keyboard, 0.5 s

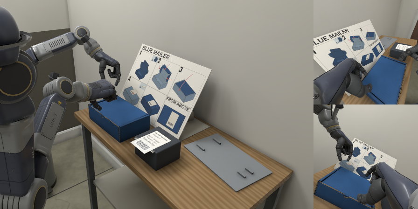R -169 455 886, 19 85 49, 66 -48 58, 38, tips 15 10 125, 15 83 125, 7 44 74, -10 40 66, -22 39 60. L -177 456 1053, 8 88 -46, -99 3 -11, 15, tips 15 -25 124, 15 -68 125, 6 -44 75, -10 -40 66, -21 -39 59. Base. Camera 1402, 2 46 89, 100 -4 0

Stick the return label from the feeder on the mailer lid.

R> d2 r3 s2 i1 l1 index 0 2 0 L> a5 r2 w1 k2 q3 j1
